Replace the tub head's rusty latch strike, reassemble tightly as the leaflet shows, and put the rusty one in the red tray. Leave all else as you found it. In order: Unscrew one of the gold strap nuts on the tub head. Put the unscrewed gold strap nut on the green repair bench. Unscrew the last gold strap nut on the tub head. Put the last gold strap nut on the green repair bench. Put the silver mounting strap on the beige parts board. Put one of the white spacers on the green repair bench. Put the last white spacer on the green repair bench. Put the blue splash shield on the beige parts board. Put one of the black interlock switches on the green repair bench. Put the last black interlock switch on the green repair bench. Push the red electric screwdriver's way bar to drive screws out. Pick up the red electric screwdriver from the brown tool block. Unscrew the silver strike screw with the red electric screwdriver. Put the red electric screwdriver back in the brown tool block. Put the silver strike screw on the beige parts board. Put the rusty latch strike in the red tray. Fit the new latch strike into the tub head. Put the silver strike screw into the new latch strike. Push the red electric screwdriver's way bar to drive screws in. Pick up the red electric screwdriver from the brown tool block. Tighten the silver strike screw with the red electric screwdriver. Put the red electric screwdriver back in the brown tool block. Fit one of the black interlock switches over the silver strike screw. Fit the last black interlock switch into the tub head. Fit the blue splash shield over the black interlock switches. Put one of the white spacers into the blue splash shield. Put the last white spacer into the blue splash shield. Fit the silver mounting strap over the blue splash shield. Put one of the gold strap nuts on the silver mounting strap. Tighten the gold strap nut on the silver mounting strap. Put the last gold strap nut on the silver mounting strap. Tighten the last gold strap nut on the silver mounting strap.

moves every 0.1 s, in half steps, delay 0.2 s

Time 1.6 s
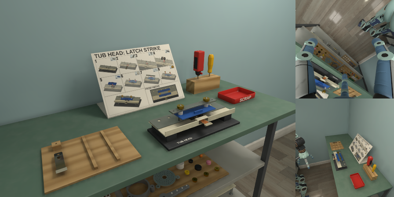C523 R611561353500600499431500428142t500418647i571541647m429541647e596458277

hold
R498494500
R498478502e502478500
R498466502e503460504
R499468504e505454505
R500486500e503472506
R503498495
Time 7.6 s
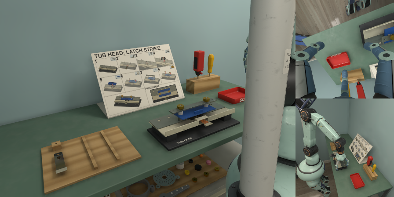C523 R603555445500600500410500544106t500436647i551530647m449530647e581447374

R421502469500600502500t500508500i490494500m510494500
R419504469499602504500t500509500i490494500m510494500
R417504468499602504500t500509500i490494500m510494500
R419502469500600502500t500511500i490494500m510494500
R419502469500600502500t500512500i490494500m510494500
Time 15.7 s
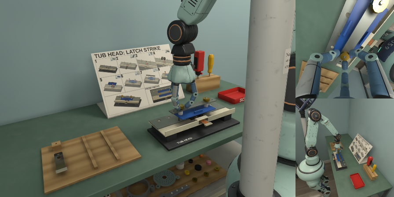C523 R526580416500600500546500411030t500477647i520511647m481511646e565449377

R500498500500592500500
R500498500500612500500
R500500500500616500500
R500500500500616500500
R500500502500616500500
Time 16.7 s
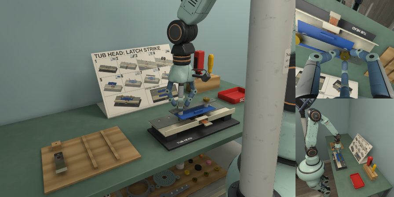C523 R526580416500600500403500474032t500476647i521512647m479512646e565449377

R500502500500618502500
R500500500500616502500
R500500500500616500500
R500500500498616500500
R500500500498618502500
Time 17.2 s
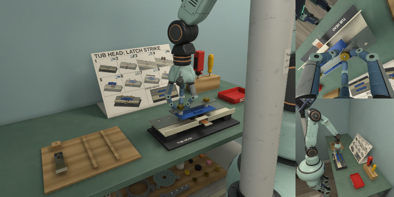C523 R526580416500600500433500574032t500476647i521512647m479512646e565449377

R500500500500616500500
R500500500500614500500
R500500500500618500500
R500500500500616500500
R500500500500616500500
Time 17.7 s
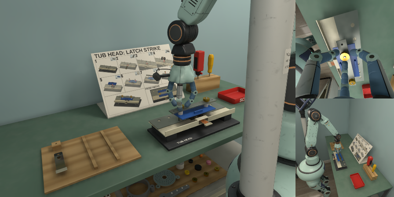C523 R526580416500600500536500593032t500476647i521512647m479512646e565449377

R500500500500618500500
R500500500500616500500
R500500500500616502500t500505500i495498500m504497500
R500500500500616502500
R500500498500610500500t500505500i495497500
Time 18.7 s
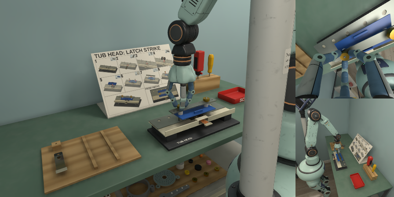C523 R526580416500600501586501450022t500481647i517510647m484510647e565449376

R500500500500452498500t500514494i482490490m516490491
R498498500500406498500
R498498500500386500500i485490491
R500498500500382500500i485489491
R500498500500382500500t500512494
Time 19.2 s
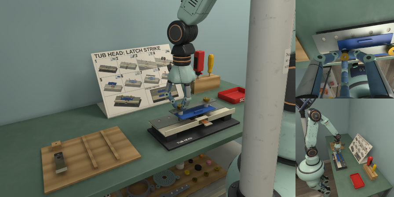C523 R526580416500600500600500505019t500483646i515510646m485509646e565449377

R500498500500384498500
R500498500500382498500
R500498498500382500500
R500498500500382500500
R500498500502382500500
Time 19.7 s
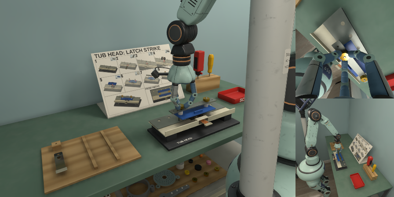C523 R526580416501600500550499587019t500483646i515510646m484509646e565449377

R500498500500382500500
R500498500500384500500
R500498500500382500500i486488491
R500498500500382500500
R500498500500382500500
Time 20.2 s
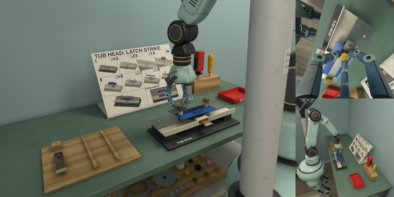C523 R526580416500600500445500584019t500482646i515510646m484509646e565449377

R500498500502382500500
R500498500502382500500
R500498500500382500500
R500498500500382500500
R500498500502382500500
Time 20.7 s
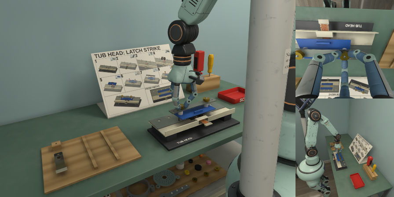C523 R526580416499600500401499489019t500482646i515509646m485509646e565449377

R500498500502382500500
R500498500502382498500
R500498500500382498500
R500498500500382500500t500510496i489491494m511493494
R500498500500384500500t500503498i496497498m504498498
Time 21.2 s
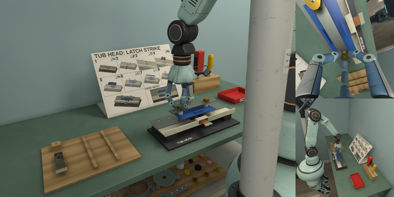C523 R526580416500600500467500406019t500482646i515509646m485509646e565449377

R500498500500390500500t500499500i501501500m499501500
R500500500500432500500t500497500i503502500m497502500
R500500500500476500500t500495500i504502500m496502500
R500500500500496500500t500494500i505502500m495503500
Rt500496500i504501500m497502500
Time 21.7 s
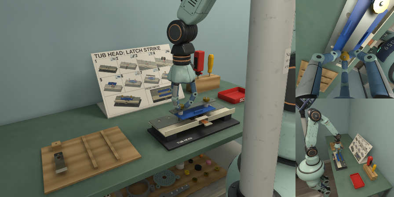C523 R526580416501600499549499413024t500480647i517511647m483510646e565449377

Rt500499500i502501500
R500500500500508500500
R500500500500550500500
R500500500500594500500
R500500500500612500500
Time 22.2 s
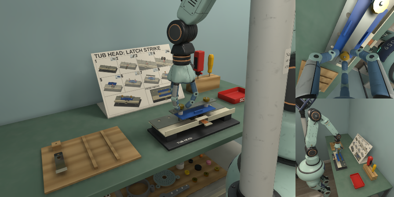C523 R526580416500600499535499406033t500476647i521512647m479512646e565449377

R500500500500616500500
R500500500500616500500
R500500500500618500500
R500500500500618500500
R500500500500616500500
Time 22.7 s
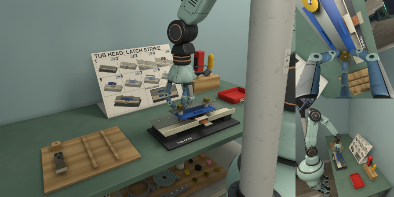C523 R526580416500600500433500426033t500476647i521513647m479512646e565449377

R500500500500618500500
R500500500500618500500
R500500500500616500500
R500500500500618500500
R500500500500618500500
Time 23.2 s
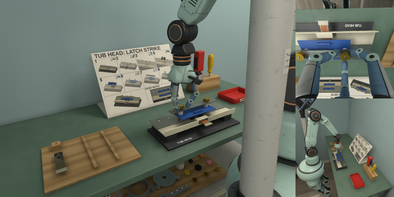C523 R526580416500600500401500515033t500476647i521513647m479512646e565449376

R500500500498616502500
R500500500500618502500
R500500500500618500500
R500500500500618500500
R500500500500618502500
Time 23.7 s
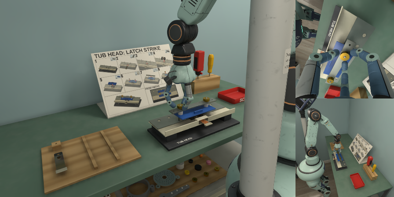C523 R526580416500600500469500595033t500476647i521513647m479512646e565449377

R500500500500618502500
R500498500498616500500
R500498500498616500500
R500500500500618500500
R500502500500618500500
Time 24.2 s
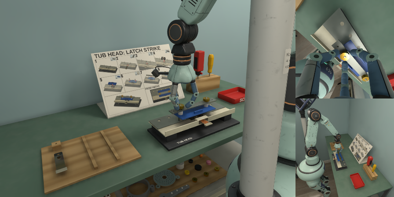C523 R526579416500600499571500570033t500476647i521513647m479512646e565449377

R500500500500618500500t500505500i495497500m503498500
R500500500500618500500
R500500500500608500500t500505500m504498501
R500500500500568500500t500505500i495497499m504498500
R500500500500524500500t500505500i495497500m504498500
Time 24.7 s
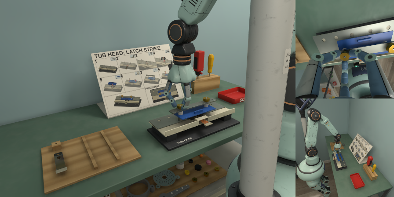C523 R526579416500600500595500469025t500480647i518510647m481511646e565449376

R500500500500504500500t500501499i498499499m501499499
Rt500505497i493496496m507495496
Rt500510495i486492492m513492493
R500500500500492500500t500514494i483490490m517490491
R500498500500450500500t500513494i484491491m516490492
R500498500500406500500
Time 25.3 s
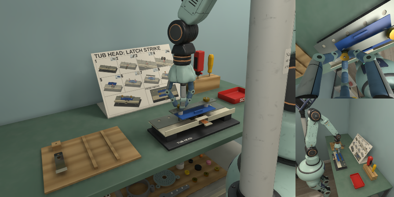C523 R526580416500600500587500450020t500482646i515509646m484510646e565449376

R500498500500388500500i485490491
R500498500502384500500
R500498500502382500500
R500498500500382500500
R500498500500382500500
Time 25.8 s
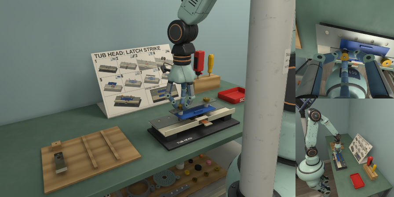C523 R526580416500600500596500527019t500483646i514510646m484509646e565449376

R500498500502382500500
R500498498502382500500
R500498500500384500500i486489491
R500498500500384498500
R500498500500384500500
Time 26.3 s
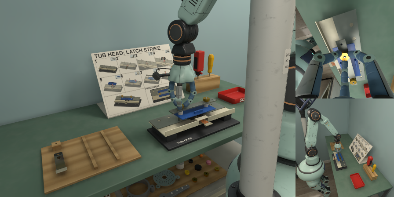C523 R526579416500600500518500598019t500483646i514510646m484509646e566449376

R500498500500384500500
R500498500502382500500
R500498500502384500500
R500498500500382500500i486488491m515492491
R500498500500382498500
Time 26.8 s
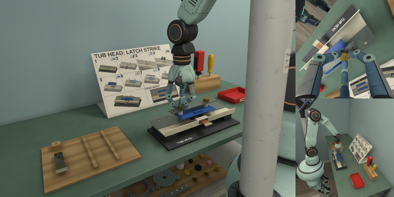C523 R526579416500600500421500561019t500482646i514509646m484509646e565449376

R500500500500384500500
R500498500500382500500
R502498500502382500500
R500498500502382500500
R500498500500384500500
